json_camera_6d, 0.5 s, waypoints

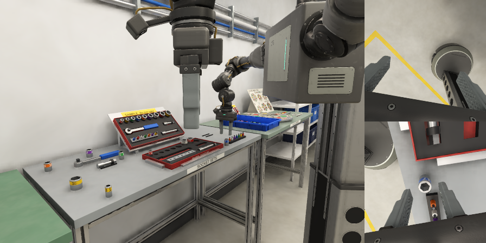R 250 63 1253, 1 98 18, -78 -10 61, 44. L 18 -13 356, 2 98 18, 9 -19 98, 110. Base. Camera 1255, -2 -98 -18
{"right": {"position": [0.250, 0.063, 1.253], "rotation": [-0.623, 0.152, -0.768, -0.782, -0.104, 0.614], "gripper": 0.044}, "left": {"position": [0.018, -0.013, 0.356], "rotation": [-0.996, 0.002, 0.091, 0.089, -0.185, 0.979], "gripper": 0.110}, "base": [0.000, 0.000, 0.000]}

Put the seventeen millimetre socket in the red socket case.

{"right": {"position": [0.256, 0.077, 1.260], "rotation": [-0.619, 0.153, -0.770, -0.785, -0.103, 0.610], "gripper": 0.044}, "left": {"position": [0.017, -0.013, 0.356], "rotation": [-0.996, 0.003, 0.092, 0.089, -0.185, 0.979], "gripper": 0.110}, "base": [0.000, 0.000, 0.000]}
